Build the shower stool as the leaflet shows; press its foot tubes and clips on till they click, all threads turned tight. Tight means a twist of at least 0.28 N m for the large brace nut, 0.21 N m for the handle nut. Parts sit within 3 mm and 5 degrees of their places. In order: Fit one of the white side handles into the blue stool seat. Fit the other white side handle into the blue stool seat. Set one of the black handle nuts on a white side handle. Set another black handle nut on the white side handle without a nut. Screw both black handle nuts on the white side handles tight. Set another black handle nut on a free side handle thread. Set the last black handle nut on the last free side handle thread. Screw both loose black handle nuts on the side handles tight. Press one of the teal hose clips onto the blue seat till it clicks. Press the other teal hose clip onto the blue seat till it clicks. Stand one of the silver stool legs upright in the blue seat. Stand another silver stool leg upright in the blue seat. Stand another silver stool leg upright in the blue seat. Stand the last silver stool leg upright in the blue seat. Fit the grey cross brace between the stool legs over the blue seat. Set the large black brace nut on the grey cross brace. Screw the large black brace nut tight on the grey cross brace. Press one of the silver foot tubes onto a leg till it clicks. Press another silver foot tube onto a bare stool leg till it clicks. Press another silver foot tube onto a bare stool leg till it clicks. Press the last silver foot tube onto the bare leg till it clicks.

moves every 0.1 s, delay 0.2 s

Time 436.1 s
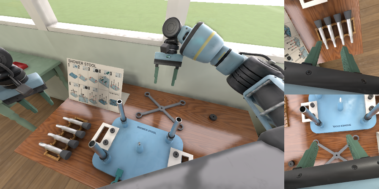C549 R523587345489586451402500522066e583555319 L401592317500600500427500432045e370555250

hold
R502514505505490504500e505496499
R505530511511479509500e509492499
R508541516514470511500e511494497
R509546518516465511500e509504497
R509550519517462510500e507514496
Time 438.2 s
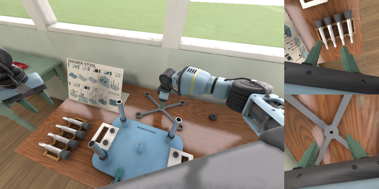C548 R532650365500600500469500405066e585574314 L401592317500600500427500432045e370556250

R500526500
R501522500
R500513500
hold
hold
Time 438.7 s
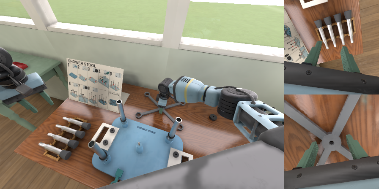C549 R532664365500600500468500405066e580580312 L401592317500600500427500432045e370555250

R500500500500500500460
R500500500500500500460
R500500500500500500460
R500500500500500500460
R500500500500500500490
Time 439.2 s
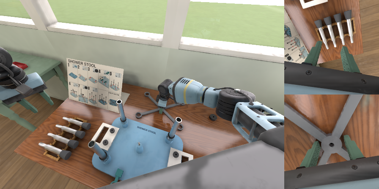C549 R532665365500600500468500405044e580580312 L401592317500600500427500432045e370555250

R500500500500500500490
R500500500500500500490
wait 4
R500483498e508488503
R500466494
R501452487
R501447478500501500500
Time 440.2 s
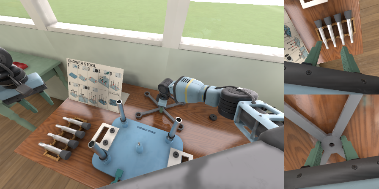C549 R532658364500600500468500405044e584576313 L401592317500600500427500432045e370555250

R502443476
R502444474e526474497
R502445474e523474497
R501444473e520475497
R500445471e517478496
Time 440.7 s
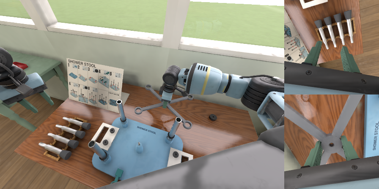C549 R533629351500600501468501405044e599563311 L401592317500600500427500432045e370556250

R499445470e513478496
R497447468e510479497
R493451464499501500500e506481499
R487460458e500485502
R481470453e493488505
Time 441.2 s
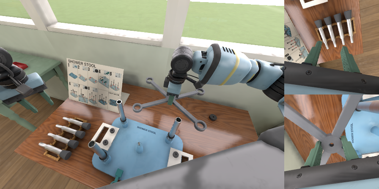C549 R533602334500600500467500405044e606552310 L401592317500600500427500432045e370556250

R472484451500500500500e482493510
R463492453e468497516
R455497458e457499520
R450498463499501501500e447499519
R447497468e442498516
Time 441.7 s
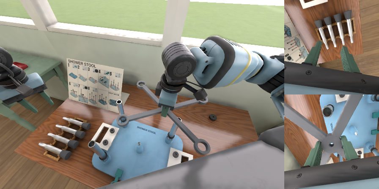C549 R517593310501600501467501406044e593549316 L401592317500600500427500432045e370555250

R449499472e441499511
R461508479e455504506
R476515487
R490512495
R497504499
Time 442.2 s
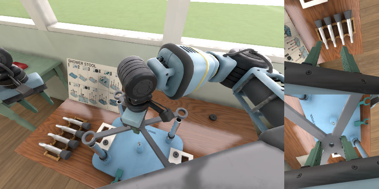C549 R495596297500600500466500406044e568550321 L401592317500600500427500432045e370556250

hold
hold
hold
R502501500
R503503499500500499500
R504504499
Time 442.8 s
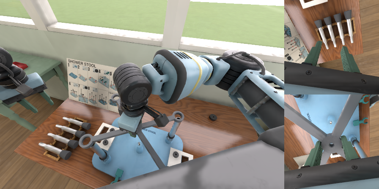C549 R494597296500600500466500406044e567551321 L401592317500600500427500432045e370555250

R503504499
R501505499
R500505499
R500505500
R500505500
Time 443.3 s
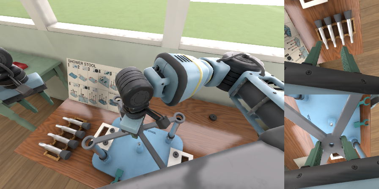C549 R496600296501600500466500406044e568553321 L401592317500600500427500432045e370555250

R500505500
R500505500
R500505500
R500505500
hold
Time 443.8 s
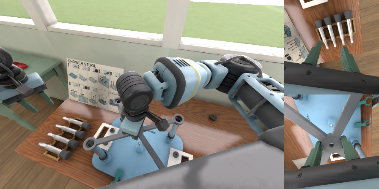C549 R496603296501600500466500406044e568554321 L401592317500600500427500432045e370555250

hold
hold
R500509500
R501520500
R501527500
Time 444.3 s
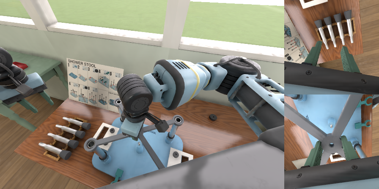C549 R496604296501600500466500406044e568556321 L401592317500600500427500432045e370555250

R500528500
R500529500
R500529500501500499500e500513498
R501529500e500511498
R501528500
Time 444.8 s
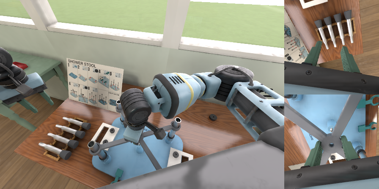C549 R496619296501600499466500406044e569564319 L401592317500600500427500432045e370556250

R500526500
R500522500
R500517500
R500512500
R500510500
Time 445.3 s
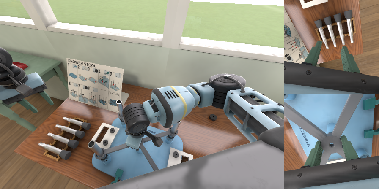C549 R496633296501600500466501406044e569570317 L401592317500600500427500432045e370555250

R500510500
R500509500
R500508500
R500505500
hold
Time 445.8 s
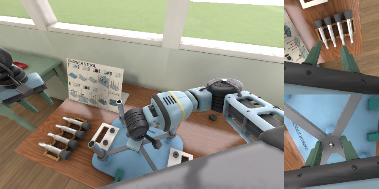C549 R496639296501600500466500406044e569573316 L401592317500600500427500432045e370555250

hold
R500499500500500500500
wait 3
R500500500500500500518
hold
hold
